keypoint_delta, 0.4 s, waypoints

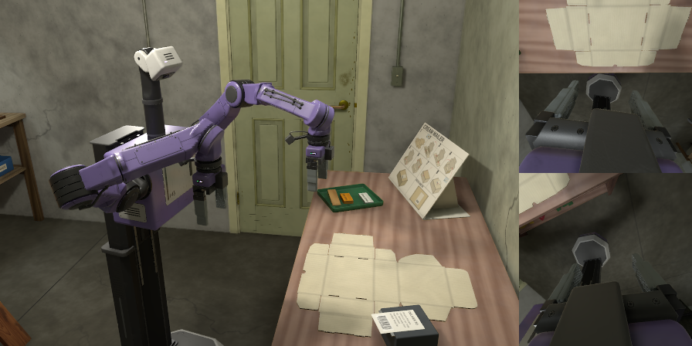R -144 589 1177, 0 100 0, -40 0 -92, 94. L 162 607 1405, 0 100 0, -40 0 -92, 94. Base. Camera 1736, -1 38 93, 100 3 0

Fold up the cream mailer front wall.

R499500500501500501501500501 L499499500 B498500599
